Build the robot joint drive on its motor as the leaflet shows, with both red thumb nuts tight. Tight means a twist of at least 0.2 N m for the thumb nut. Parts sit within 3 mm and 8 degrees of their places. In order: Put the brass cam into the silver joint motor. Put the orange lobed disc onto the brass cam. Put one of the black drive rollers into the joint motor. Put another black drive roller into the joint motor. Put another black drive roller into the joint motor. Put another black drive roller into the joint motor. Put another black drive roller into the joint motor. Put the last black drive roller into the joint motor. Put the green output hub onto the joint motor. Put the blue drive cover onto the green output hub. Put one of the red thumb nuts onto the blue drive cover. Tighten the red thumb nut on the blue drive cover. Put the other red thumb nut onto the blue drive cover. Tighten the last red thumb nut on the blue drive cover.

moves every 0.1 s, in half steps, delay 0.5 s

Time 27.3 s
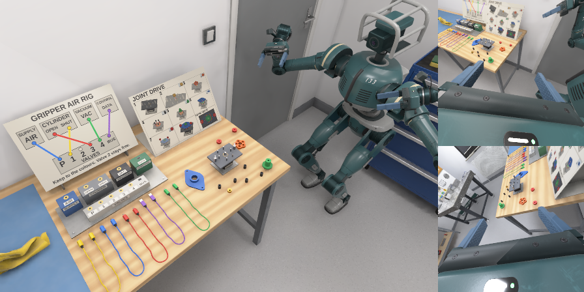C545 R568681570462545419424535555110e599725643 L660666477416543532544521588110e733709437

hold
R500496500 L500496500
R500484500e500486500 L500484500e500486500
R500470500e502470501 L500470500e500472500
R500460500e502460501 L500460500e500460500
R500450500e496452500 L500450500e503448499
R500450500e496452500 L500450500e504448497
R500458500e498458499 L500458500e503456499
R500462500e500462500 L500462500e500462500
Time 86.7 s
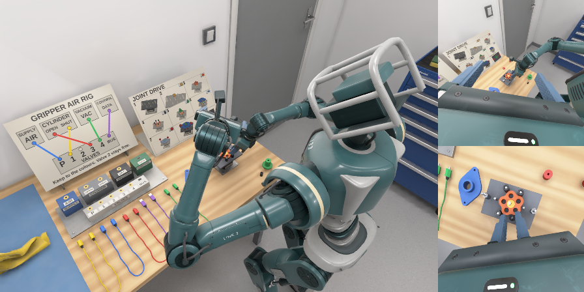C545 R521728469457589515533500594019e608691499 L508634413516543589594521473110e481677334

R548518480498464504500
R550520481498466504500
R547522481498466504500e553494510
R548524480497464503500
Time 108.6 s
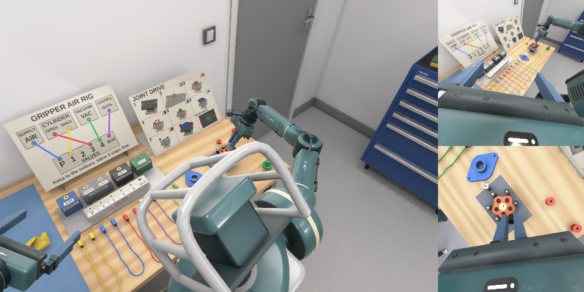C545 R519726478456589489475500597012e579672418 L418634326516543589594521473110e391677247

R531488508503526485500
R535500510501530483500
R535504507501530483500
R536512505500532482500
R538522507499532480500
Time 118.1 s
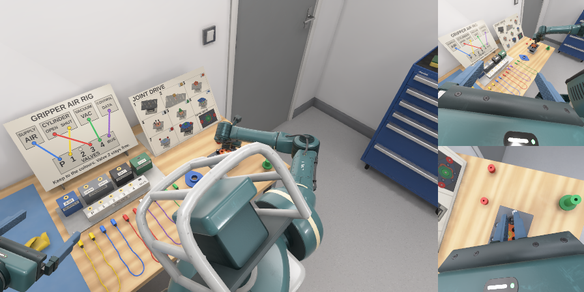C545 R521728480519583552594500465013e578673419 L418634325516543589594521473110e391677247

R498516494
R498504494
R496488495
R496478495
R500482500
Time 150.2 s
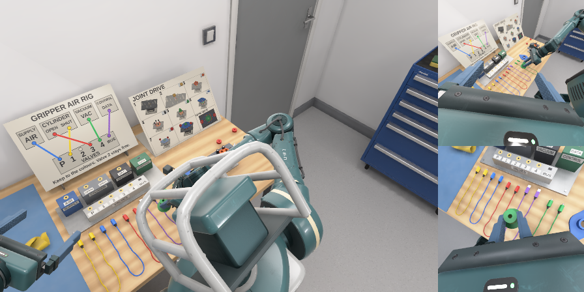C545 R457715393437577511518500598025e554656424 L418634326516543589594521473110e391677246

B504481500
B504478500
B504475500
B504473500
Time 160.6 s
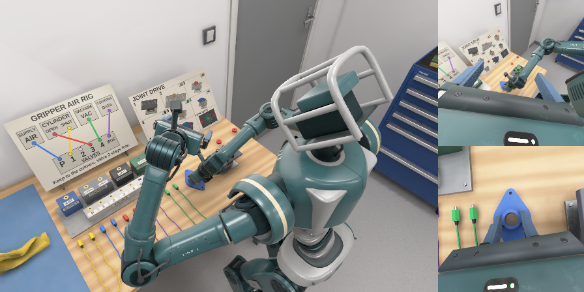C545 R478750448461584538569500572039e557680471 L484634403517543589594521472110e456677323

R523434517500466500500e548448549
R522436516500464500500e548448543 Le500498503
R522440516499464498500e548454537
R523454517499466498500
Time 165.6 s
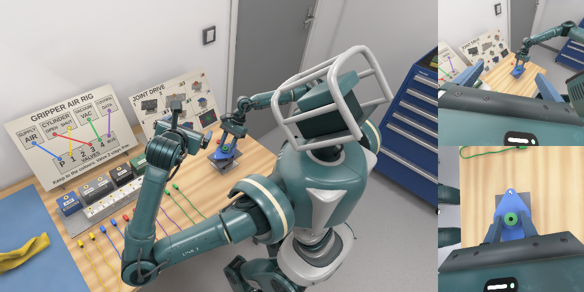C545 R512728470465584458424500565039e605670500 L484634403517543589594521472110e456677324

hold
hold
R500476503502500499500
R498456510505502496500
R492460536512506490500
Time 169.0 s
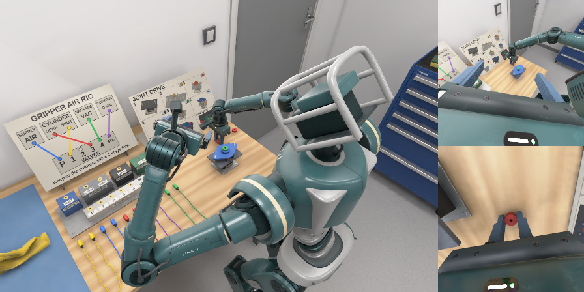C545 R506753506500600500436500577025e575673488 L484634403517543589594521472110e456677323

R527420461499480498500
R533416453499478498500
R536420447497474500500
R543434439497470500500
R547452435499468498500e539460511
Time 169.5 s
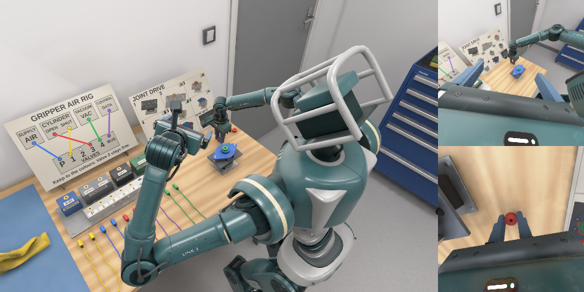C545 R508746504500600501434499575025e577669490 L484634403517543589594521472110e456677323

R543474439499470498500
R535492449497474497500
R522506470499484498500
R508512491
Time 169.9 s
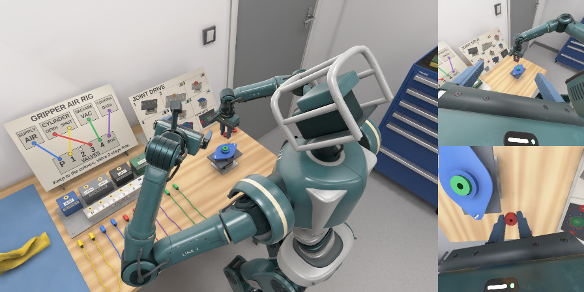C545 R514730495499600501423499563025e587658495 L484634403517543589594521472110e456677324

R502510499
hold
R500502500
hold
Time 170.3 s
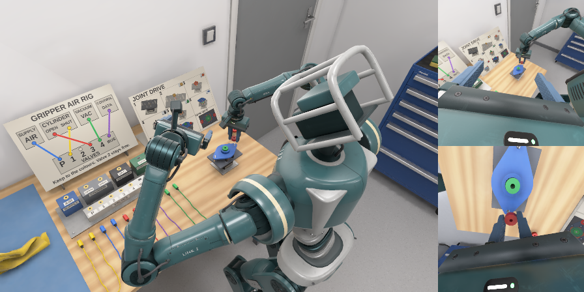C545 R523723482500600500410500544025e594652497 L484634403517543589594521472110e456677324

hold
hold
R499508498
R499516498
R500518500
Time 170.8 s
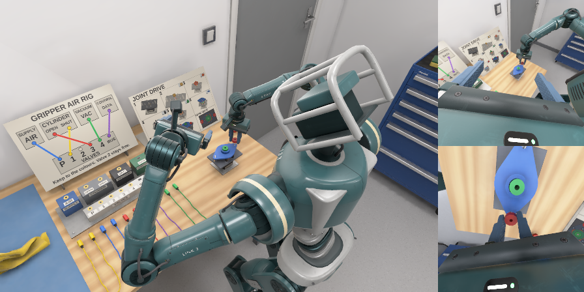C545 R524725480500600500409500542025e595652497 L484634403517543589594521472110e456677324

R500514500
R500508500
hold
hold
R500504500500546500500
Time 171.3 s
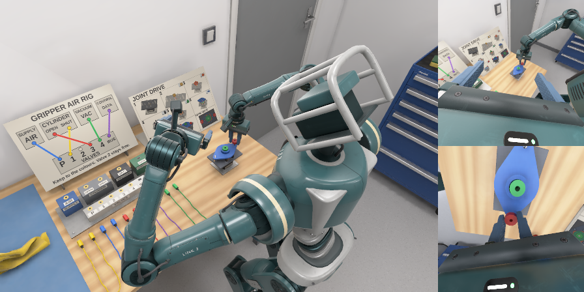C545 R523726480500600500409500542025e594653497 L484634403517543589594521472110e456677324

R500504500500592500500
R500504500500610500500e499492498
R500504500500612500500
R500504500500610500500
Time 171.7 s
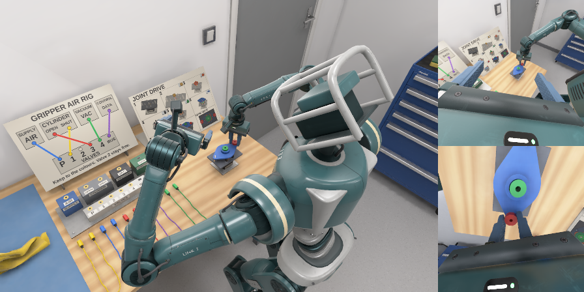C545 R524728480500600500409500543025e594654497 L484634403516543589594521472110e456677324

R500504500500610500500
R500504500500610500500e495490497
R500504500502612499500
R500504500502612499500
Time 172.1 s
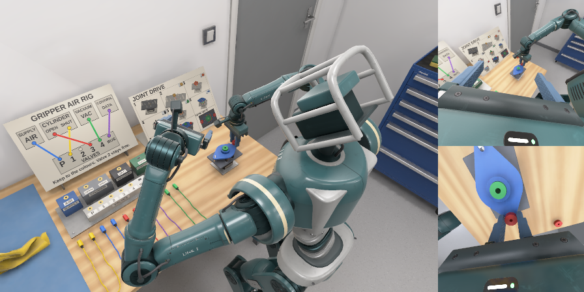C545 R524728480500600500454500589025e594653497 L484634403517543589594521472110e456677324

R499504498503610500500
R500504497503610500500
R500504497500610500500
R499504498500610500500e493486495
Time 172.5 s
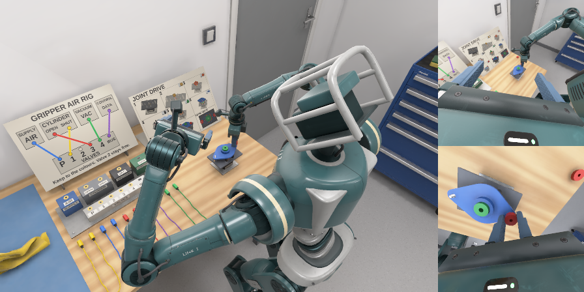C545 R524729480500600500524500597025e594652497 L484634403517543589594521472110e456677323

R499502498500610500500
R499502498500610500500
R499502498500612500500
R499502498500612500500
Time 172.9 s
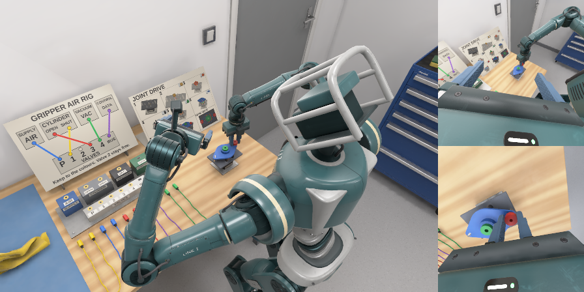C545 R524729481500600500588500547025e593650496 L484634403517543589594521472110e456677323

R499502498500602500500
R499502498500564500500
R497502500500524500500
hold
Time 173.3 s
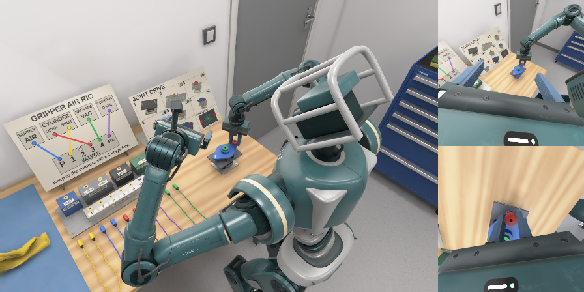C545 R524729480500600500590500457025e592648496 L484634403516543589594521472110e456677323

hold
R497502500500454500510
R497502500500408500507
R499502498500392500500e501506502
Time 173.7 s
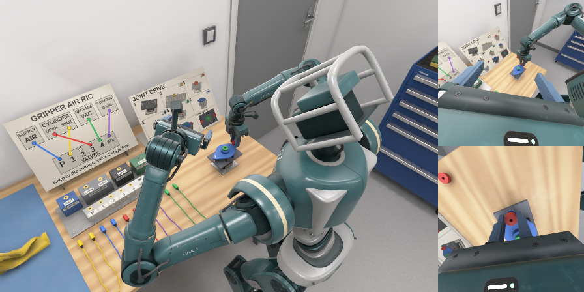C545 R524729480500600500551500414025e592646495 L484634403517543589594521472110e456677323

R500500500500390500500
R500500500500390500500
R500500500500390500500
R500500500499390498500
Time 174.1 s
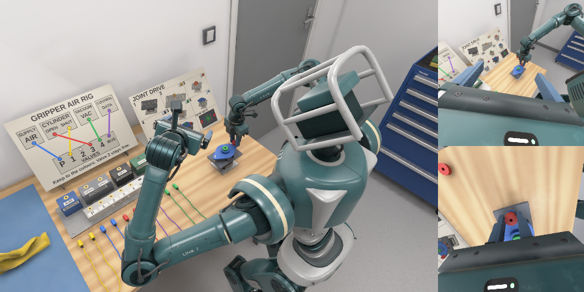C545 R524729480500600500561500421025e592647495 L484634403517543589594521472110e456677324

R500500500499392498500
R500500500498392501500e501504502
R502502499498390501500
R500500500500390500500
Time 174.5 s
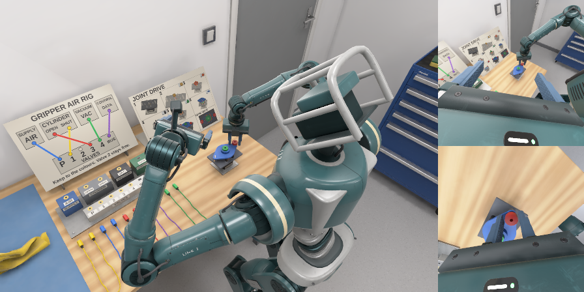C545 R523729480500600500600500502032e592649496 L484634403517543589594521472110e456677323

R500500500500390500500
R500500500500392500500
R500500500499392498500
R499500498497390500500e500502500
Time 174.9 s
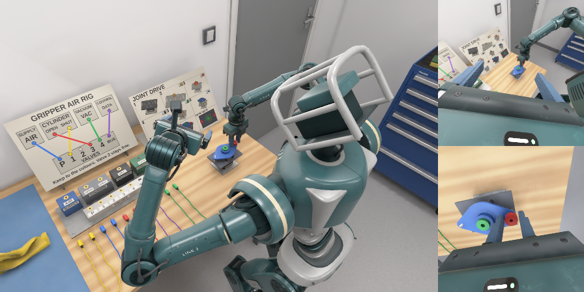C545 R524729480500600500566500575032e593651497 L484634403517543589594521472110e456677323

R500500500498390501500
R500500500500390500500
R500500500500392500500
R500500500500392500500
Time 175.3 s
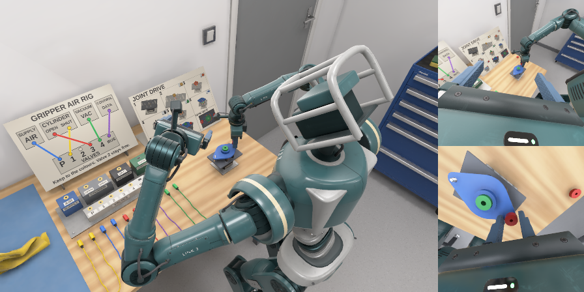C545 R524729480500600500489500599032e594653497 L484634403517543589594521472110e456677324

R500500500499390498500e500500500
R500502500499390498500
R500500500498392501500
R500500500498392501500
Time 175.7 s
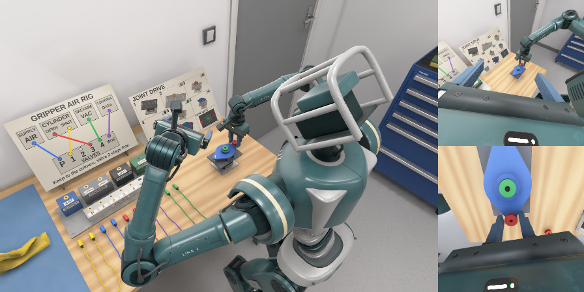C545 R524729480500600500425500566032e594654497 L484634403517543589594521472110e456677323

R500500500500390500500
R500500500500390500500e500500500
R500500500499392498500
R500500500500392500500
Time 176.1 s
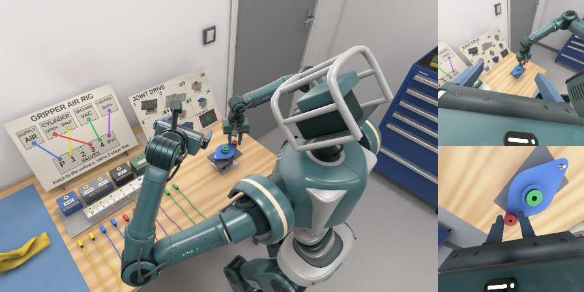C545 R523729480500600500402500479032e594655497 L484634403517543589594521472110e456677323

R499500498500406500468
R500500500500482500500
R500500500500566500500
R500500497500604500500e496494498
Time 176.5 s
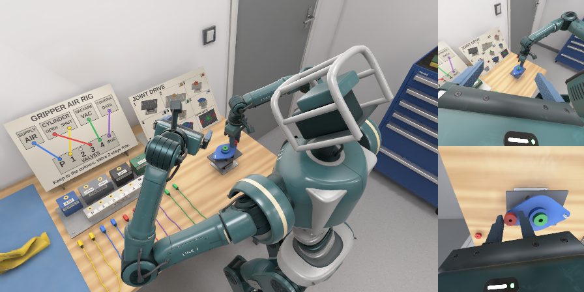C545 R524729480500600500449500414032e595656498 L484634403517543589594521472110e456677324

R500500497500610500500
R500500497500610500500
R500500497500610500500e496494498
R500500497500610500500
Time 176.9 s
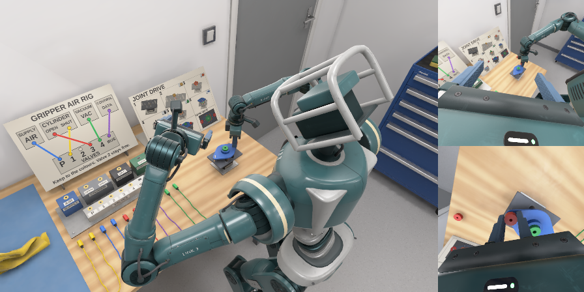C545 R524729481500600500490500400025e595657498 L484634403517543589594521472110e456677324

R500500497502610499500
R499500498502610499500
R497500497502610499500e495488497
R497500497500610500500
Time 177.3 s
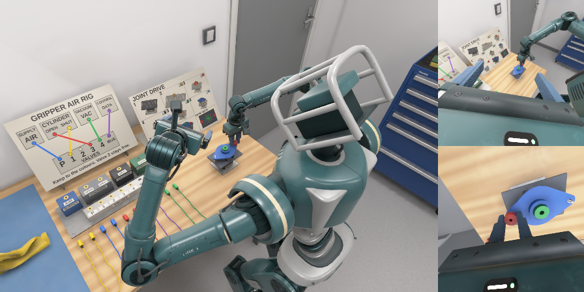C545 R524729481500600500415500447025e595656498 L484634403517543589594521472110e456677324

R497500497500610500500
R497500497500610500500
R497500497501610502500
R499500498501610502500e495488497
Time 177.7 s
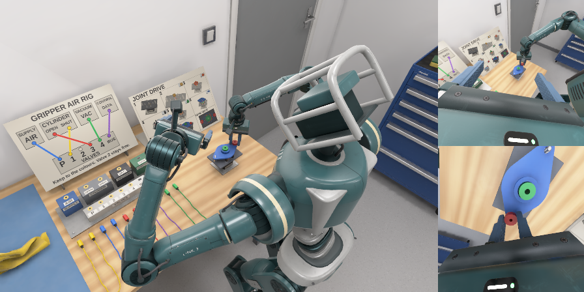C545 R524729481500600500404500527025e595655498 L484634403516543589594521472110e456677324

R499500498500610500500
R497500500500610500500
R497500500502610499500
R497500500503610500500
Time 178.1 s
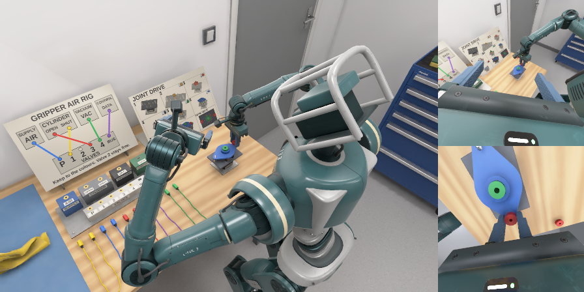C545 R524729480500600500456500590025e594654497 L484634403517543589594521472110e456677323

R497500500503610500500
R497498500501610502500e497486497
R497498500501610502500
R497498500502610499500
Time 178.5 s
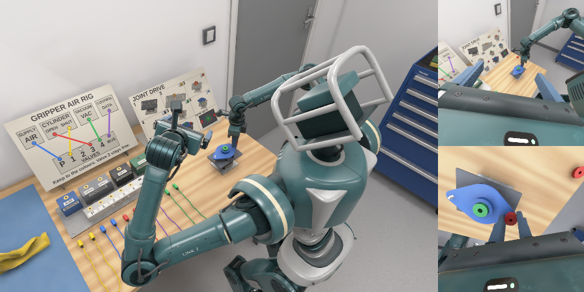C545 R524729480500600500537500593025e594652497 L484634403516543589594521472110e456677323

R498498501502610499500
R498498501503610500500
R498498501503610500500e496484495
R498498501500610500500
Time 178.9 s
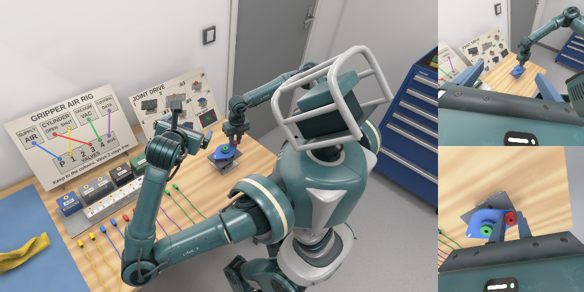C545 R524729480500600500594500535024e593650496 L484634403517543589594521472110e456677323

R500498500500602500500
R500498500500562500500
R500498500500522500500
hold
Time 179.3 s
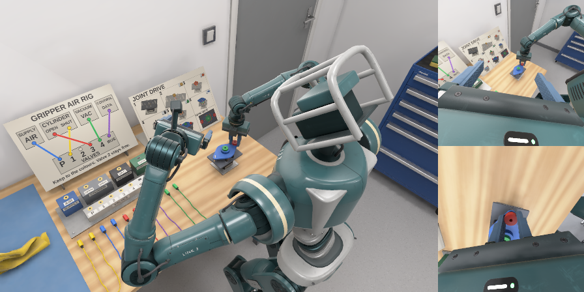C545 R524729480500600500593500464024e592649496 L484634403517543589594521472110e456677324

hold
hold
hold
hold
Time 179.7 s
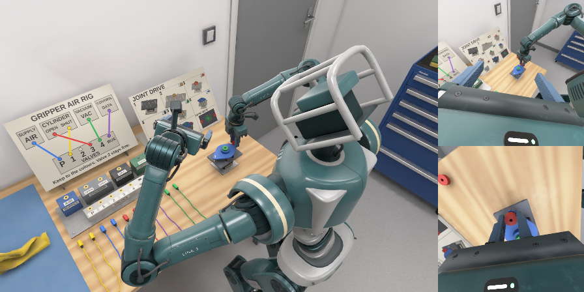C545 R524729480500600500549500413024e592647495 L484634403517543589594521472110e456677323

R500496500
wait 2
R500496500500456500510
R500496500500414500508
R500500500500400500500
R502502499500398500500e501506502
R502500499499396498500
R500500500499398498500
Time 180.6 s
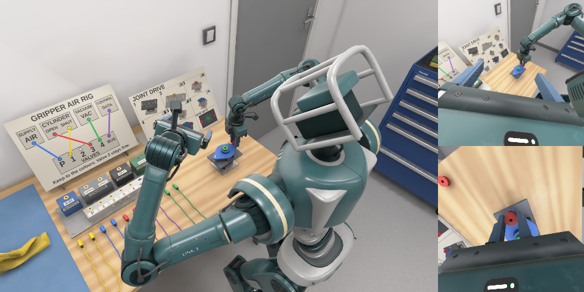C545 R524729480500600500552500414025e592647495 L484634403517543589594521472110e456677324

R500502500498398501500
R500502500498398501500
R500500500500398500500e497504500
R500500500500398500500
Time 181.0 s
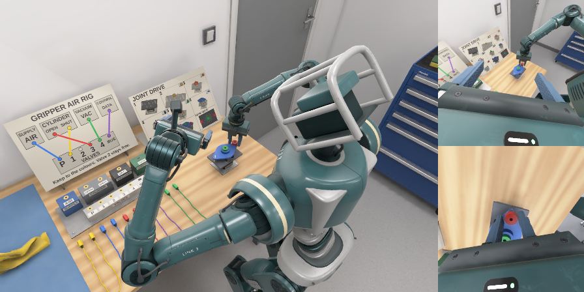C545 R524729480500600500597500474032e592648496 L484634403517543589594521472110e456677324

R499500498500396500500
R500500500500396500500
R500500500500398500500
R500500500499398498500
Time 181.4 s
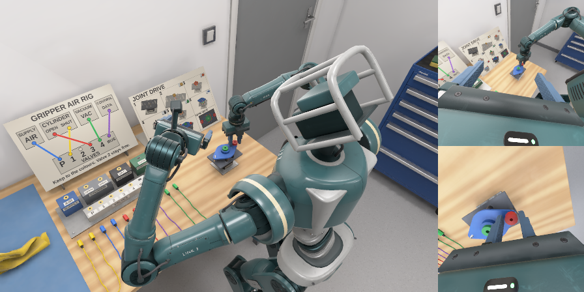C545 R524729480500600500591500540032e593651497 L484634403517543589594521472110e456677323

R500500500499398498500e500500500
R500500500498398501500
R500500500498398501500
R500500500500398500500
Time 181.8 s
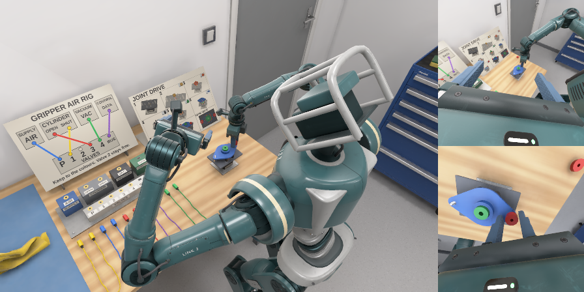C545 R523729480500600501527500596032e593652497 L484634403517543589594521472110e456677323

R500500500500398500500
R500500500499398498500
R500500500499398498500e500500500
R500500500500396500500
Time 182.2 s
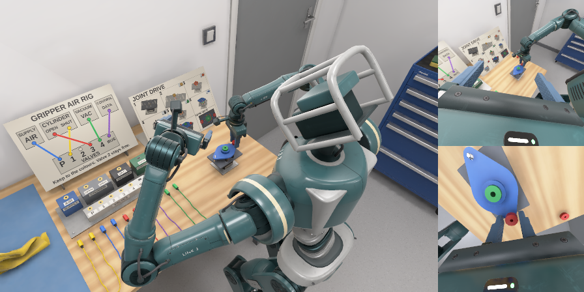C545 R523729480500600500460500592032e594653497 L484634403517543589594521472110e456677323

R500500500500396500500
R500500500499398498500
R500500500499398498500
R500500500498398501500e500500500
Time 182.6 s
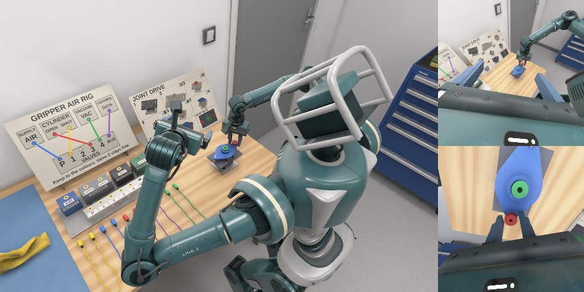C545 R523729480500600500407500538032e594655497 L484634403517543589594521472110e456677323

R500500500498398501500
R500500500500398500500
R500500500500398500500
R500500500500412500468
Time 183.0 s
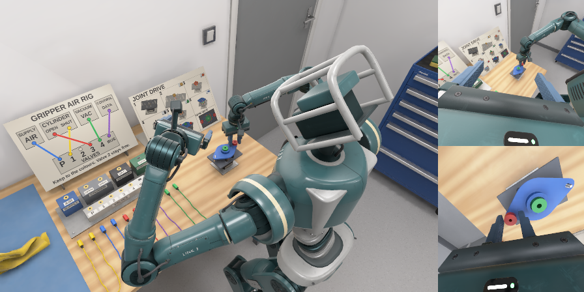C545 R523729480500600500412500452032e594656498 L484634403517543589594521472110e456677324

R500500500500486500500
R500500500500566500500e496494498
R500500497500604500500
R500500497500610500500
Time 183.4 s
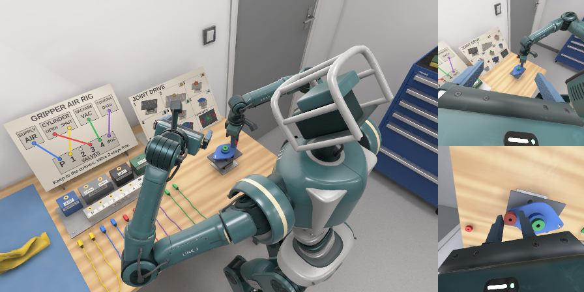C545 R523729480500600500471500404032e595656498 L484634403517543589594521472110e456677324

R500500497500610500500
R500500497500610500500e496494498
R500500497500610500500
R499500496500610500500
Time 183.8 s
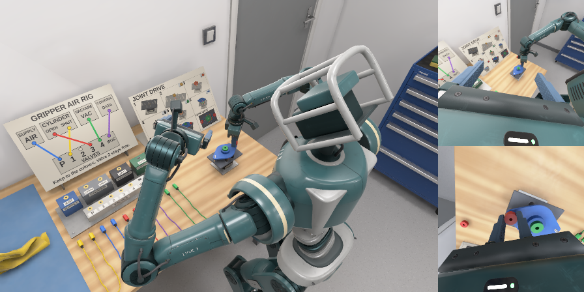C545 R523729481500600500464500407024e595657498 L484634403517543589594521472110e456677324

R499500496502610499500
R499500496502610499500e495488497
R499500496500610500500
R499500496500610500500
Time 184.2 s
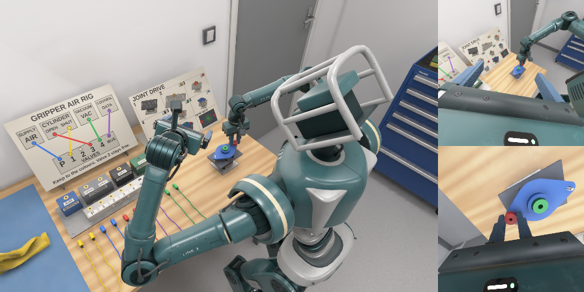C545 R524729481500600500406500465024e595656498 L484634403516543589594521472110e456677324

R497500497500610500500
R497500497500610500500
R497500497500610500500
R497500497503610500500e495488497
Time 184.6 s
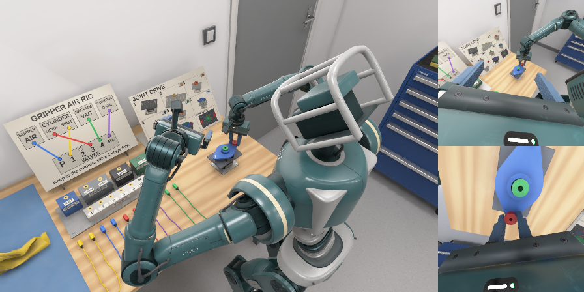C545 R524729481500600500407500537024e594654497 L484634403517543589594521472110e456677324

R496500498503610500500
R496500498500610500500
R496498498501610502500
R497498500503610500500e497486497
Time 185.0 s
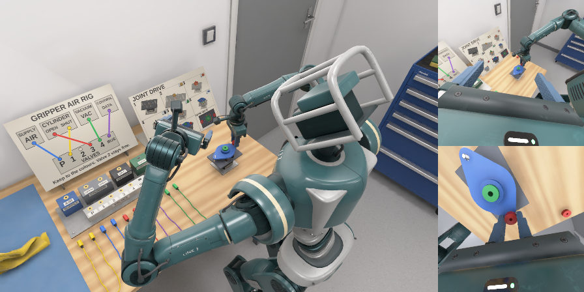C545 R524729480500600500475500597024e594654497 L484634403517543589594521472110e456677323

R497498500503610500500
R497498500503610500500
R497498500502610499500
R498498501500610500500e493486495
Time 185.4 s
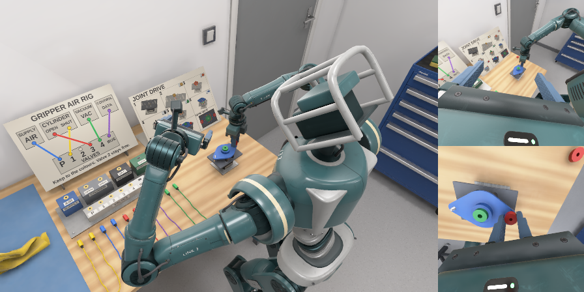C545 R524729480500600500546500589024e594652497 L484634403516543589594521472110e456677323

R498498501502608499500
R498498501502608499500
R498498501502610499500
R500498500502604499500
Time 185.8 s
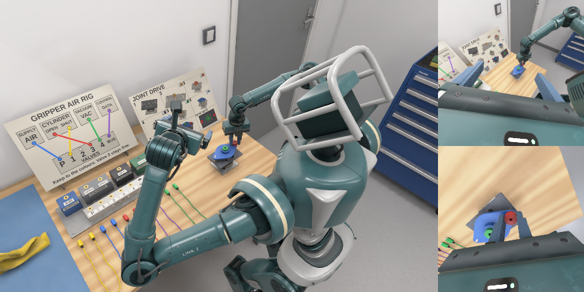C545 R524729480500600500599500515024e593650496 L484634403516543589594521472110e456677323

R500498500500564500500
R500498500500522500500
hold
hold
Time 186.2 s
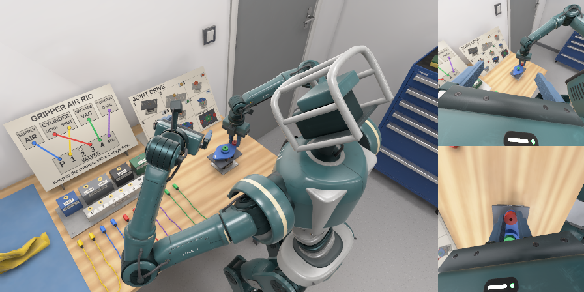C545 R524729480500600500578500437024e592648496 L484634403517543589594521472110e456677323

R500498500500452500510
R500498500500406500508
R503500500500392500500e501504502
R500502500500392500500
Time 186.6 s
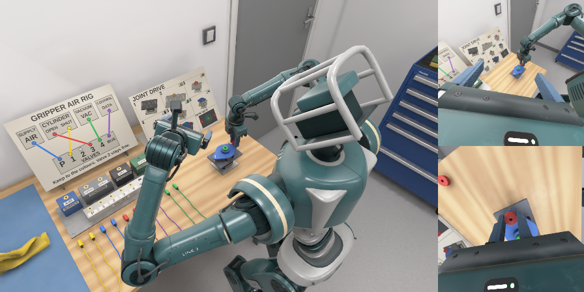C545 R523729480500600500548500412024e592647495 L484634403517543589594521472110e456677323

R500500500500390500500
R500500500500390500500
R500500500500390500500
R500500500499390498500
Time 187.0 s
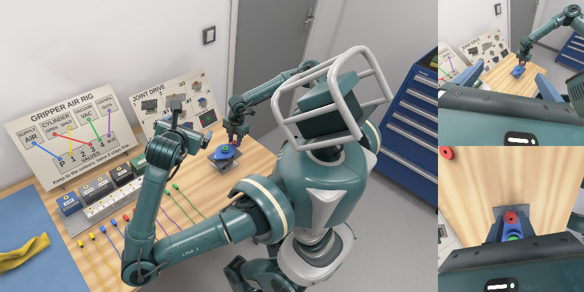C545 R523729480500600500581500442032e592648496 L484634403517543589594521472110e456677323

R500502500499390498500
R500500500498390501500e504504502
R500500500498390501500
R502500499500390500500
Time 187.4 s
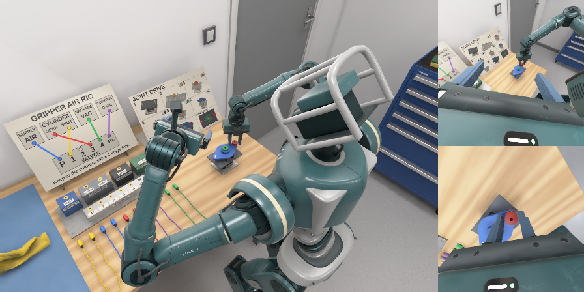C545 R523729480500600500598500521032e593650496 L484634403517543589594521472110e456677324

R500500500500390500500
R500500500500390500500
R500500500500390500500e500500500
R500500500499392498500
